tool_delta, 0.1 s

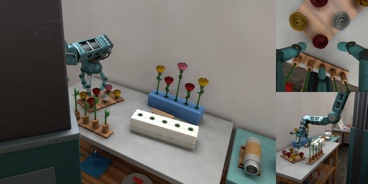R -183 464 894, 0 100 1, 84 0 -54, 74, tips 0 -45 153, 39 23 153, -39 23 152. Base. Camera 583, 4 46 89, 100 -8 0

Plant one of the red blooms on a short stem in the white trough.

R500499509500500500491t500505500i496497500m504497500
